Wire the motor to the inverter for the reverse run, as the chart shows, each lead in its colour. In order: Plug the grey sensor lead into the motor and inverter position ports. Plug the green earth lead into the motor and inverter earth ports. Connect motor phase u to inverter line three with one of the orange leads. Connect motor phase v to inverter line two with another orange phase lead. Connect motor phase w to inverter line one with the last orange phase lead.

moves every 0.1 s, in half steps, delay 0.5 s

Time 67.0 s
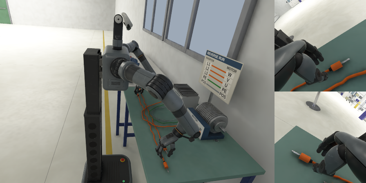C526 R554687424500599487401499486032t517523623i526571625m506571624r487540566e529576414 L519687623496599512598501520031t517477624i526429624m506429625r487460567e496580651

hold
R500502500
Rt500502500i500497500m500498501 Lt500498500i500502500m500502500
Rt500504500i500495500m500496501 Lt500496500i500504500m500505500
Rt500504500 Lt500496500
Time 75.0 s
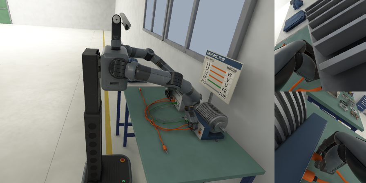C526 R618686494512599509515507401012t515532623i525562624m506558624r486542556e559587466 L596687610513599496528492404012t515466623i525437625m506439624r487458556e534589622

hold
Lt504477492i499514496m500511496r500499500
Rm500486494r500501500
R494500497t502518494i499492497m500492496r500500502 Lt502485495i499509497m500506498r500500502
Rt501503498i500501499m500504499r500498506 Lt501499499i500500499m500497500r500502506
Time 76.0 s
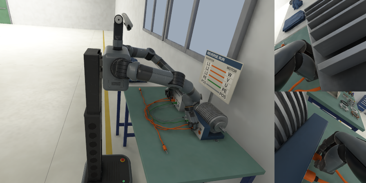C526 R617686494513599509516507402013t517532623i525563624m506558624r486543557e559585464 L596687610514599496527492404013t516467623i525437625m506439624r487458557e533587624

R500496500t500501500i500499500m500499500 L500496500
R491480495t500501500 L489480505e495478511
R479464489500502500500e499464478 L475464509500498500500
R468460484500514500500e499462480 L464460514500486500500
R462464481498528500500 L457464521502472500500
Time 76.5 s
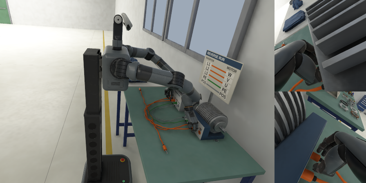C526 R617686494513599509516507401034t517522624i526572625m506572624r487540566e559585463 L595687609514599496527492404033t517478623i526429624m506428624r487460566e533588624

R458472479498536502500 L452470526502466502500
R457476476498538502500 L448476532502466502500
R453478472498538502500 L443480535502466502500
R447480469498538502500 L437480536502464502500
R441484469498538502500 L433482540502464502500
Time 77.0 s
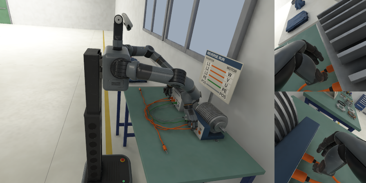C526 R612679491514599508509507401032t517523624i526571625m506571625r487540567e558577459 L589680612515599497534492406032t517477623i526429624m506429624r487460566e530581629

R440486466498538502500 L430486544502466502500
R442490465498538502500 L430490546502466502500
R442494465498538504500 L430494548502464502500
R440498464498538504500 L428498547500464504500
R440500464500538502500 L428500547500466504500
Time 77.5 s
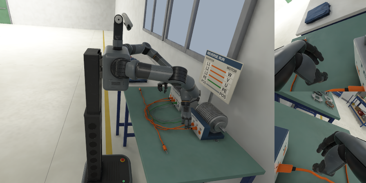C526 R599673484515599501474505404032t517523624i526571625m506571625r487540567e556574451 L574673622514599504563494423032t517477623i526429624m506429624r487460566e520577638

R442502467500538502500 L430502548502466502500
R444506467500538504500 L432506546502466502500
R448512467498538504500 L436510542500466504500
R451514470498536502500 L440514541500466502500
R455518472500536502500e483504476 L445518537502464502500
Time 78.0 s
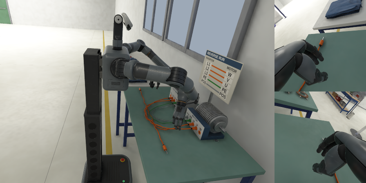C526 R582671474513599495442503419032t517523624i526571625m506571625r487540567e552573440 L555671634510599508585496447032t517477623i526429624m506429624r487460566e506574647

R459520475500538504500 L449520534500464502500e475500507
R464524479500538504500 L458522531500466502500
R472528482500536502500 L464526528500466502500
R480532485502536502500 L473534521500466504500
R485532488502536502500 L482534514500468502500
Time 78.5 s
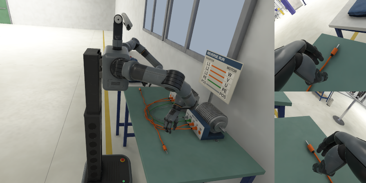C526 R567674466509599490417502444032t517523624i526571625m506571625r487540567e546574431 L537674647505599512597498477032t517477623i526429624m506429624r487460566e495573651

R491528493500528502500 L491528507500476502500
R496520498500518502500 L496518503500484500500
R500510500500508500500 L498508500500492500500
L500502500
hold
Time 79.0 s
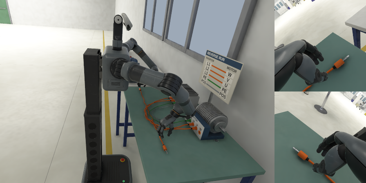C526 R559681461502599488403499476032t517523624i526571625m506571625r487540567e542578426 L527682654498599512600501510032t517477623i526429624m506429624r487460566e493576652

hold
R501506492 L499506508
R502512482 L498514518
R503524474 L495524526500498500500
R503532472 L494532530
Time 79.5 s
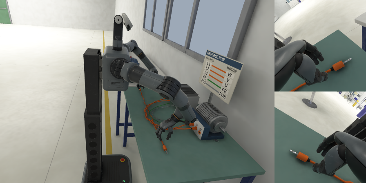C526 R558685460500599487401499488032t517523624i526571625m506571625r487540567e542580426 L526685654496599512598501520032t517477623i526429624m506429624r487460566e493578652

R503536478 L497536524
R502534484 L498534516
R501524490 L499524510
R500514496 L497514506
L500506500
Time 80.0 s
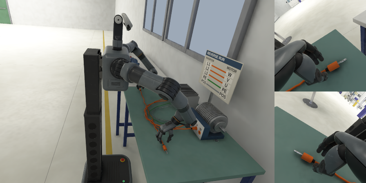C526 R559690455500599487401499488032t517523624i526571625m506571625r487540567e542583425 L525690659496599512598502521032t517477623i526429624m506429624r487460566e495581652

R500504500 Lm500500501
Lt500497500
Rt500503500i500497500m500499501 Lt501491499i500503500m500502500r500500498
Rt500505500i499494500m500496501 Lt501483496i499507499m500506499r500500497
R500502500500500500500t500505500 L502504500t502475492i499512497m500511496
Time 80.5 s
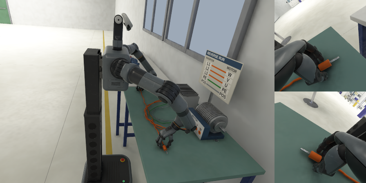C526 R559695453500599487401499488031t517523624i526571625m506570624r487540567e542586426 L525695662496599512598502521032t517477623i526429624m506429624r487460566e496585651

Rt500505500i499494500m500496501 Lt502478492i499512497m500512496r500500497
R502504500t500504500i499494500m500495500 Lt502483494i499512497r500500497
Rt500504500i499494500m500495500 Lt502487496i499511498m500507499
Rt500499500i500499500m500495500 Lt502484494m500508498r500500497
Rm500496500 Lt503482493i499513497m500509497
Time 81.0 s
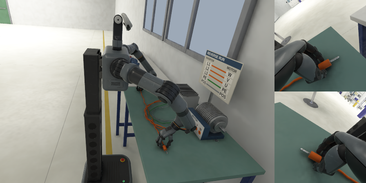C526 R559695453500599487401498488024t517527624i525566625m506568624r487540567e542586426 L525696662496599512598502521014t517465621i525433624m506435623r487460564e497585651

Rm500496500 Lt503480493m500510497r500499497
Rm500496500 Li499513496
Rt500501500m500496501
Rm500496501 Lt503479492i499514496m500511496r500499499
Rt500501500m500499501
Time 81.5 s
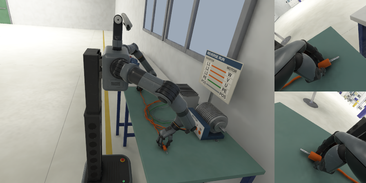C526 R559695453500599488401498488018t517528624i525563625m506561624r487540567e542586426 L525696662496599512598501521012t517464621i525434624m506437623r487460559e496585651

Rt501512497i499493498m500497498r500500499
Rt502522493i499488496m500493496r500500497
Rt503529489i499485495m500489494
Rm500489495r500500497
Rr500500497
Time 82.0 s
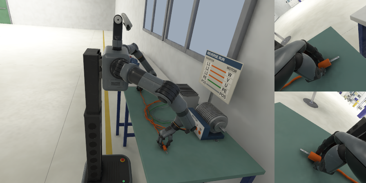C526 R559695453500599488401498488017t517527624i525563625m506557625r487540567e542586426 L525696662496599512598501521012t517464622i525434624m506437623r487458557e496585651

Ri499485495r500500497
Rt503527490m500488495r500500497
hold
R502500500i499484494r500500497 L504500500
R508484503 L508482499
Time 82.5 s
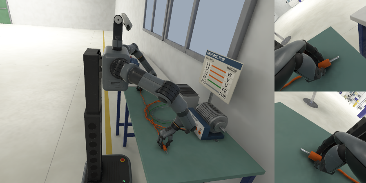C526 R559695453500599488401499488012t517531623i525561625m506557624r487540563e542586426 L525696662496599512598501521012t517464622i525434624m506437623r487458557e496585651

R515464506500498500500 L517462496500502500500
R523452509500490500500t503528489m500487494r500501499 L523448491500510500500t502485495i499511497m500508497r500499499
R529450510500480498500 L528444487500520498500
R531454512500470498500 L530450484500528498500t502485495
R531462514500466498500r500501499 L532460482500532498500t502482494i499512497m500509497
